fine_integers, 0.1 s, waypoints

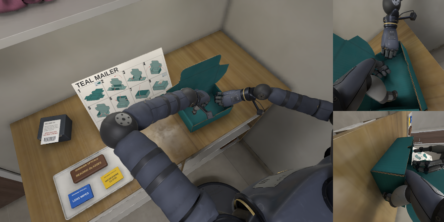R 556 -168 25, 70 1 -71, -8 99 -6, 3, tips 17 39 123, 22 57 125, 4 57 124, -12 57 120, -27 56 109. L 515 -10 96, 5 1 -100, -36 93 -1, 52, tips 15 -13 124, 21 -80 125, 4 -81 125, -12 -81 121, -28 -83 109. Base. Camera 146 311 870, 47 -19 -86, -39 -92 -1
55587,-16835,2509,-1255,23613,-365,328,1730,3862,12335,2228,5681,12498,394,5700,12424,-1208,5678,12046,-2714,5573,10906,51465,-1038,9616,-5670,30370,20,5229,1549,-1288,12440,2124,-7979,12543,357,-8056,12502,-1233,-8075,12134,-2770,-8268,10943,0,0,0

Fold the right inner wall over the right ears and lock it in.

55578,-16884,2354,-1242,23527,-353,0,2084,7408,10344,1949,3602,11472,451,4924,12048,-1236,5458,11970,-2694,5659,10867,51477,-1044,13401,-5803,30286,-12,5305,1530,-1335,12518,2118,-7959,12541,361,-8062,12498,-1230,-8080,12130,-2780,-8282,10941,-2,0,4
